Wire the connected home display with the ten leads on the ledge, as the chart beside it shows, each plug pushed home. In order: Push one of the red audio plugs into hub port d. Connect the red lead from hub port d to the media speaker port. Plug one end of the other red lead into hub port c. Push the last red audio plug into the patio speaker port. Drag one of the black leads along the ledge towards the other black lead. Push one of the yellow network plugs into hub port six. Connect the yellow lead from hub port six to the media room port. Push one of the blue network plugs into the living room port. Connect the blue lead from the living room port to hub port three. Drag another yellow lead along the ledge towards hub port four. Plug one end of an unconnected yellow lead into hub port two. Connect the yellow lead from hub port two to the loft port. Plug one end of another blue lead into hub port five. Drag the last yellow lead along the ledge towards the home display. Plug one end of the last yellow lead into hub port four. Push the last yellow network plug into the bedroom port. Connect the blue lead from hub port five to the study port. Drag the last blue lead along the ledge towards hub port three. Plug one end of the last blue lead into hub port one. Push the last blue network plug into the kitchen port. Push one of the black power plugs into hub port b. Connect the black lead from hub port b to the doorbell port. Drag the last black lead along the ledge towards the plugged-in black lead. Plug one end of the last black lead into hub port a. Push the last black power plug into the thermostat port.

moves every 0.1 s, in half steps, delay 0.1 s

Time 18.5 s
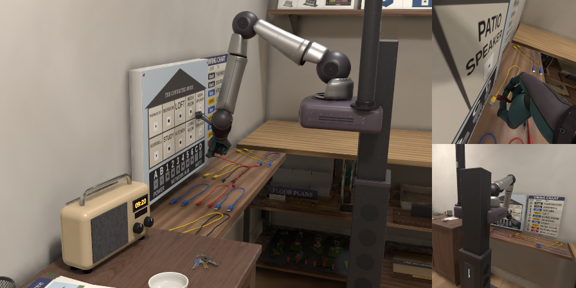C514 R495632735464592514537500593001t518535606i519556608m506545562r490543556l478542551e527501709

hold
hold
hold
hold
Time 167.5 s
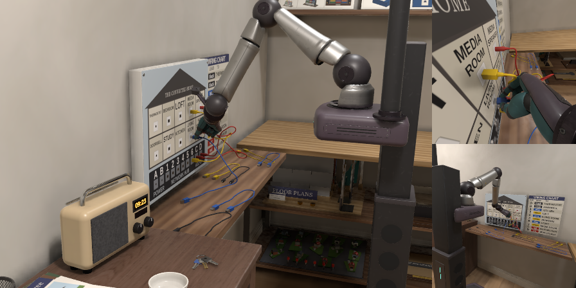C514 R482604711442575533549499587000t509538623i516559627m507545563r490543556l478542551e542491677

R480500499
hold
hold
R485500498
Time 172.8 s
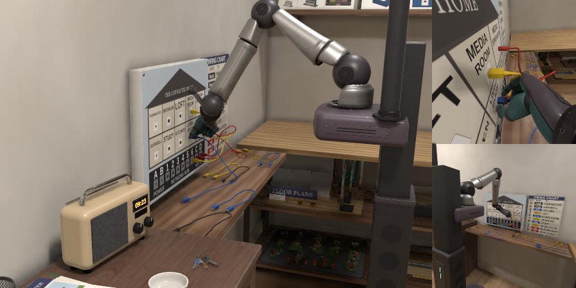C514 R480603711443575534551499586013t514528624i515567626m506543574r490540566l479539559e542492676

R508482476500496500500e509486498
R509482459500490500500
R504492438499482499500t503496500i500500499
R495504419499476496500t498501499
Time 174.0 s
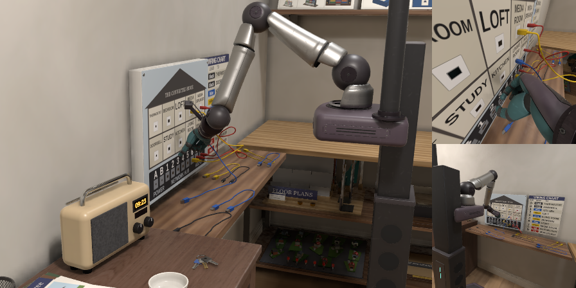C514 R470613670439579505506498600009t515526625i516557623m506543574r490540566l479539559e532498664

R501570426497452500500e475556499
R521576457496452501500i500503501e484556525
R530570497493452501500
R527560530493454501500
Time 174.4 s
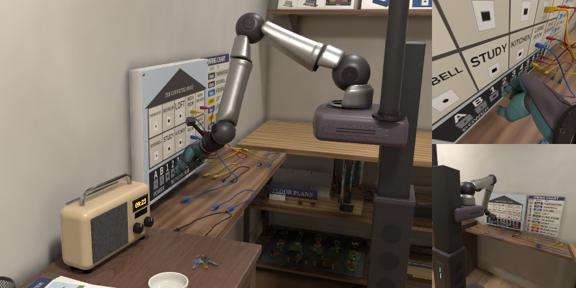C514 R470626658440579488479499598013t515527624i515566626m506544574r490540566l479539559e528507666

R521542556493454501500
R523530568496454504500
R530520573495452507500
R535516573495452510500
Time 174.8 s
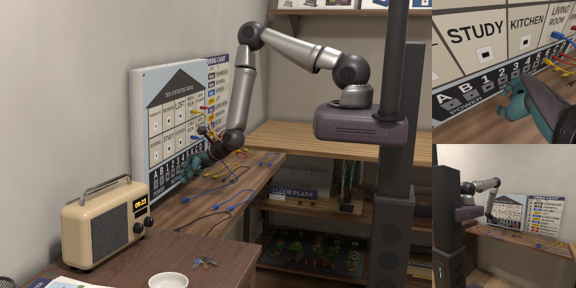C514 R473633665445578470454502589014t515527624i515566626m506544574r490540566l479539559e534511680

R537514569495454510500
R535514560495460510500
R530518548497464508500
R522520537497470508500
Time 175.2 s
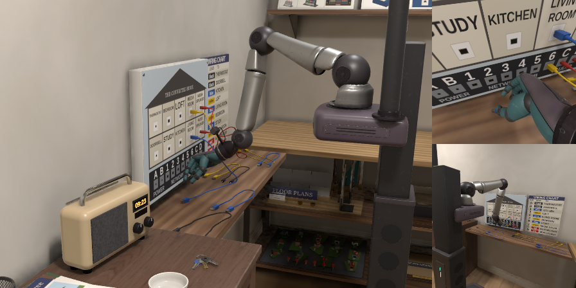C514 R479636676451574453431501573014t515527624i515566626m506544574r490540566l479539559e546516697

R513524523497476505500
R505526509498484504500
R500522500
R499514496
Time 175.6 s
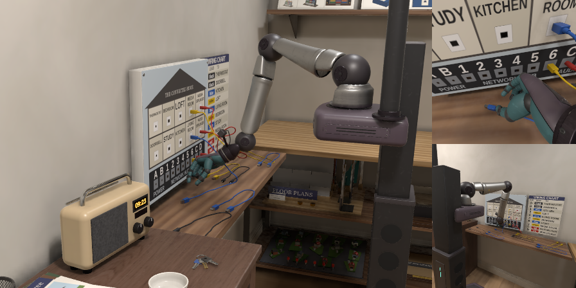C514 R481640678455572447424500565014t515527624i515566626m506544574r490540566l479539559e551522703

hold
R501500499
hold
hold
R494506487501500499500
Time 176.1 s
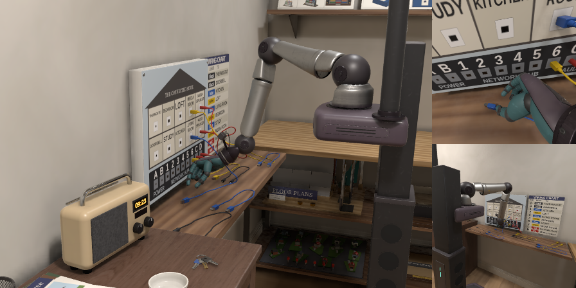C514 R481641678455572447423500564014t515527624i515566626m506544574r490540566l479539559e551523703

R486514475
R479530465503498497500
R478542463503498497500
R483546472
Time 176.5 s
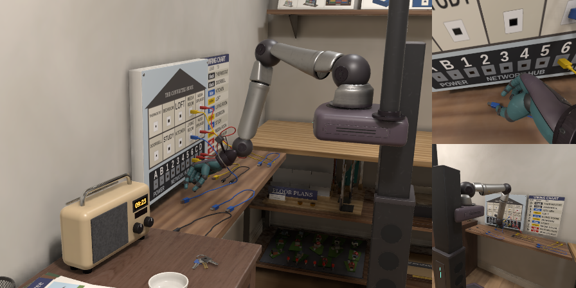C514 R478645674456573447423500564014t515527624i515566626m506544574r490540566l479539559e546527700

R491542481
R498530491
R499522496
R500514497
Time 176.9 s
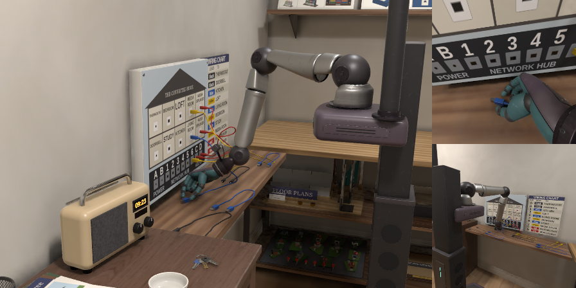C514 R476652671457573447423500563014t515527624i515566626m506544574r490540566l479539559e544533698

R500508500
hold
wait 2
R501500499t499506500i500494500
hold
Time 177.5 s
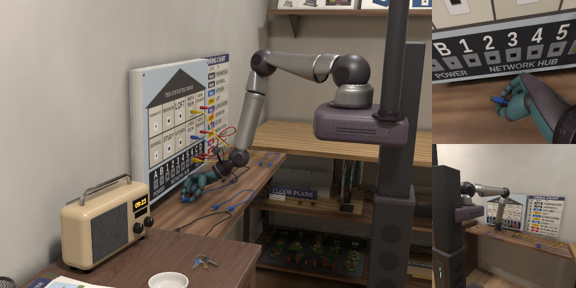C514 R476653671457573448423500563013t516527625i516566626m506544574r490540566l479539559e544534698

Rt499506500i500493500
Rt499506500i500493500
Rt499506500i501493500
Rt499506499i501492499
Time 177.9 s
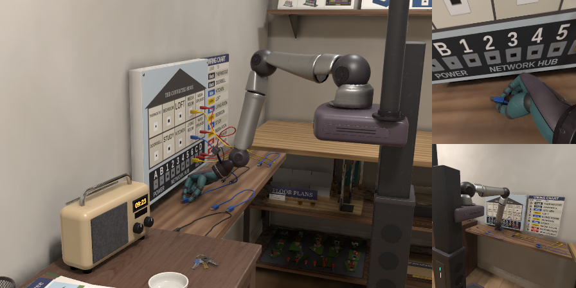C514 R476653671457573448423500563003t516533625i516558627m506544574r490540566l479539559e544534698

Rt499504498i501494498
Rt500509497i502490496m500500498r500500498l500500499
Rt500514495i502486494m500500497r500500497l500500497
R503500500t500515495m500500497l501500497
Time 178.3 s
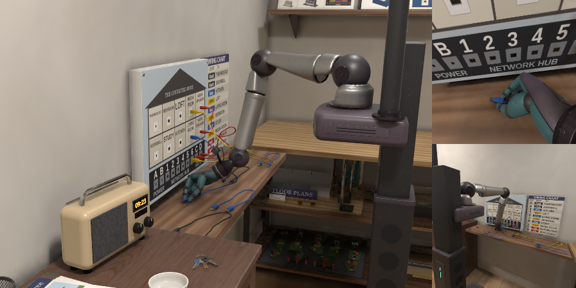C514 R476653671457573448423500563002t516533625i516556626m506544573r490540565l479539559e544534698

Rt500513496i502488496m500500497r500500497
Rt499508498i501492498m500500497r500500497l501501498
Rt499506498i501493498m500500497l500500498
Rt499508497i501492497m500500497r500500497l500500498
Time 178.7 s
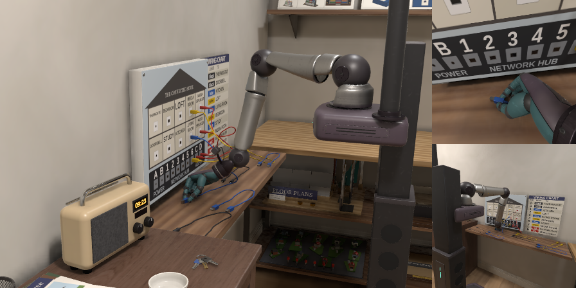C514 R476653671457573448423500563001t516534625i516556626m506544569r490540562l479540555e544534698

Rt500510497i502490497m500500497l500500498
Rt500509498i502492498m500500497r500501497l500501498
R501498499t500512497i502489496
R501492499t501519494i503482493m500501498l500501499
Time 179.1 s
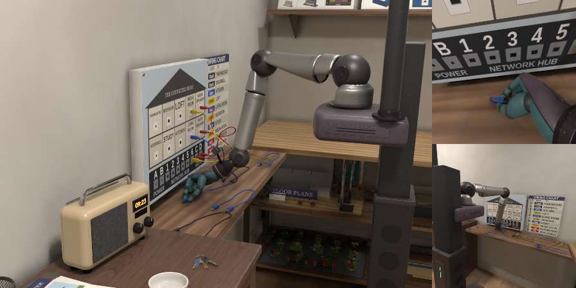C514 R476653671457573448423500563001t516534625i517556626m506544565r490541558l479540553e544534698

R503484497499502499500t500518494m500501498r499501499l500501499
R505474493499504496500t501515495i502485494r499501499l500501499
R508466488496508493500r500501498l500501499
R513466478494514487500t502515495i501483493m500500499
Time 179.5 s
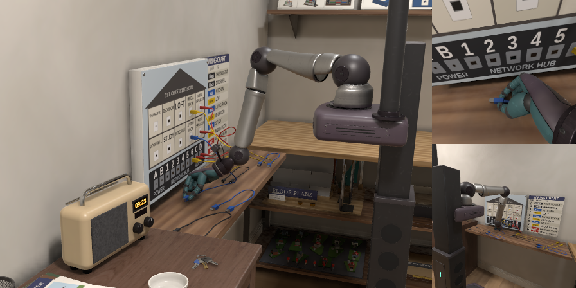C514 R477650670457574448424502565001t515535624i518556626m506545563r490542557l478542552e543530698

R514468471491518484500
R518474463487522479500
R520476456483526478500
R520478447479530476500
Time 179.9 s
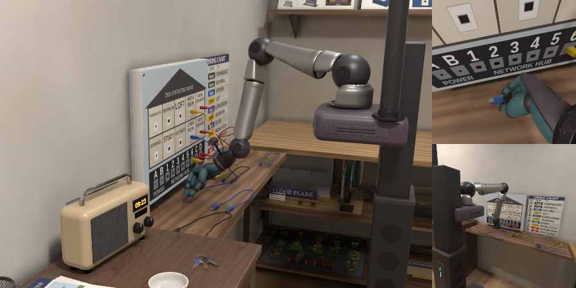C514 R479644664459574447435517574001t514535624i519556626m506545563r490542556l478542551e540521693

R519480440476532476500
R518480430473532476500
R514480423472532477500
R507478411470530478500
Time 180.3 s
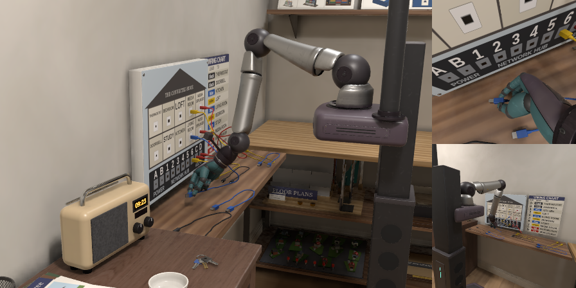C514 R482642654459572444451534580001t514535624i519556626m506545563r490542556l478542551e536514685

R497476404466530480500
R483474394463526482500
R471476398458522483500
R457486412457516485500
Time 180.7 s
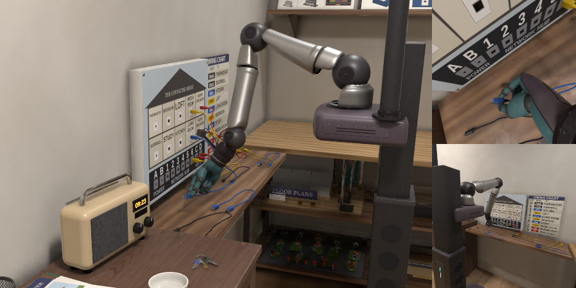C514 R479637637456564437469555577001t514535624i519556626m506545563r490542556l478542551e533511677

R447498435454512487500
R445510466452510489500t503517495i500482493r499501500
R448518496451510493500t503520493i500479491
R460520527452512494500t503523491i501476489
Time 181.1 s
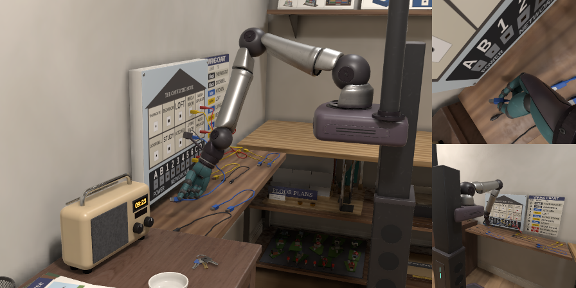C514 R470638628455548425478576561000t514535624i520556626m506545563r490543556l478542551e534519683

R471518552453516496500t504526490i502473487
R489512572456522496500t505528488i502470485
R505506584459528496500t507531486i505468483
R522498591463532495500t507529488i506470485r500501499
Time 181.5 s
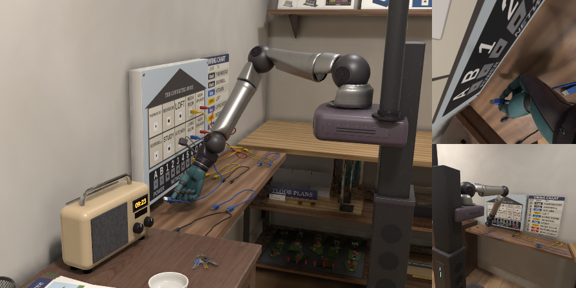C514 R466640637447529420486590541000t511535624i516555626m506545563r490543556l478542551e545533700

R534492595466536495500t506521493i504478491l500500499
R544486597469538495500t505516495i503483494
R548480599471540494500
R552476601472540496500i503482493
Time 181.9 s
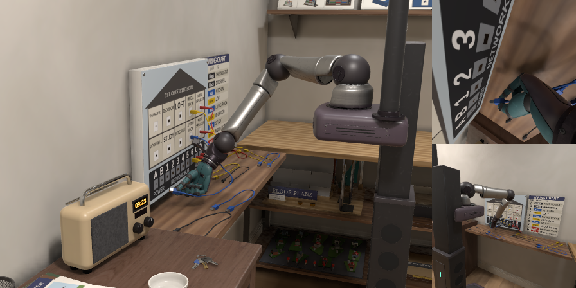C514 R472638654431516429496597526001t512535624i518556627m506545563r490543555l478542550e563539713

R549474601473542497500
R546476593476538497500
R536476586479536497500
R523478574483530499500
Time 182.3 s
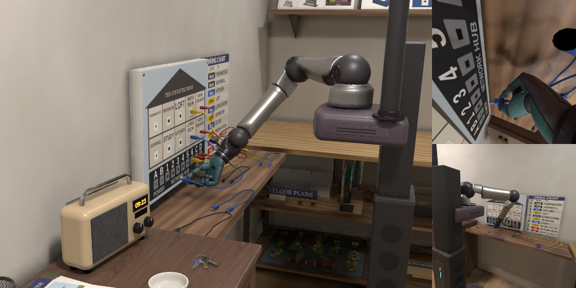C514 R480633672416508447503599510001t512534625i517556626m506545563r490543555l478542550e581541720

R512482564486526499500
R497486548492518500500
R488490535494510500500
R488494519
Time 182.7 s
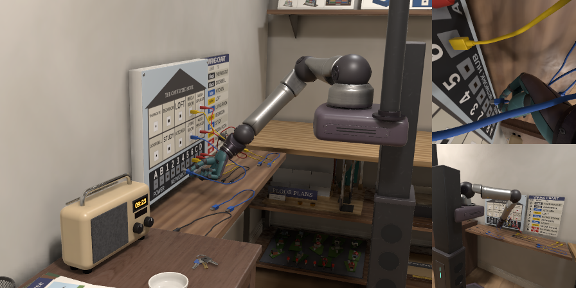C514 R480631680411506455504600505001t512534625i517556626m506545563r490543555l478542550e587540722

R493496507499502501500
hold
R501498499
hold
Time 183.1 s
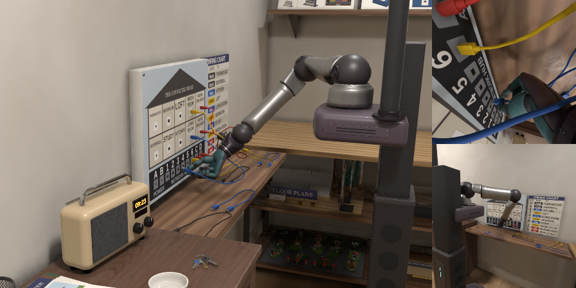C514 R478630682410505456503600504001t512534625i517556626m506545563r490543555l478542550e587541722

hold
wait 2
R500498497495502497500
R499498499489504491500
R496498498484506488500
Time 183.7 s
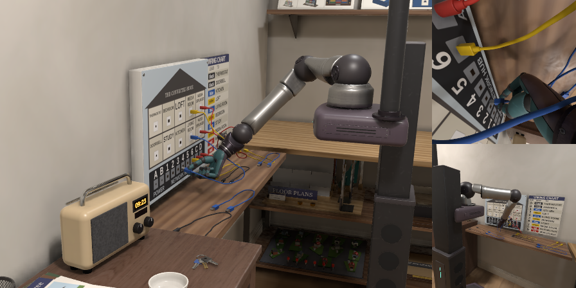C514 R478630682410505457505600501001t512534625i517556626m506545563r490543555l478542550e586539721

R496498498482506486500
R496500498481506488500
R497498497482506489500
R499498499482506489500
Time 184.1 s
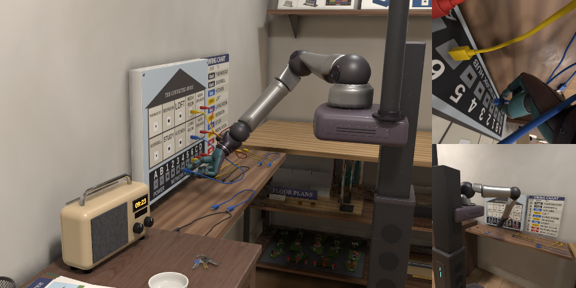C514 R477631682409507459512599490001t512534625i517555626m506545563r490543555l478542550e580535720

R499498499482506489500
R499498499488504492500
hold
R500498497
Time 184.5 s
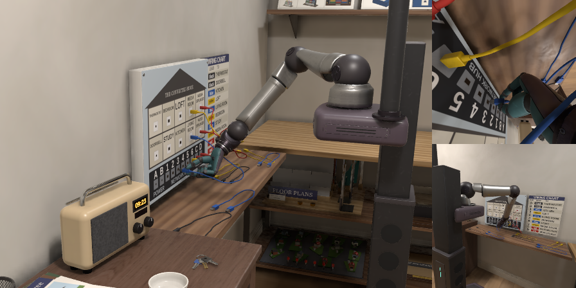C514 R477630682408508461517597482001t512534625i517555626m506545563r490543555l478542550e577532719

hold
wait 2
R500498500497498500500t504516495i502484494
R497498500496498498500t504514496i502485495
R496498501496498498500i502486495
